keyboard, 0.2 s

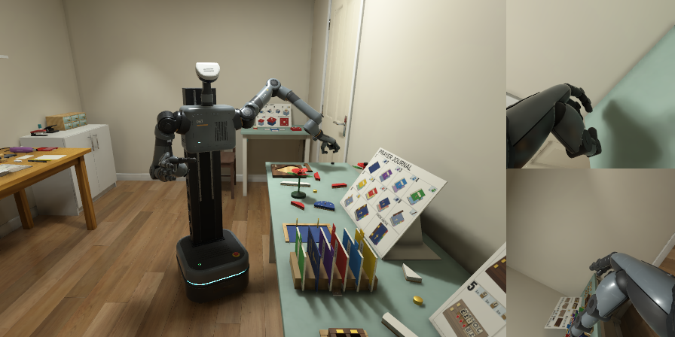R -267 309 1005, 85 -17 -49, -49 5 -87, 96, tips 17 -13 122, 29 106 123, 6 107 125, -18 107 121. L 494 440 1697, 20 96 20, -98 20 3, 17, tips 17 -23 107, 26 -69 109, 6 -44 75, -13 -40 66. Base. Camera 538, 0 31 95, 100 -1 0

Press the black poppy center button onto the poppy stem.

L> d23 f10 w39 q4 j4
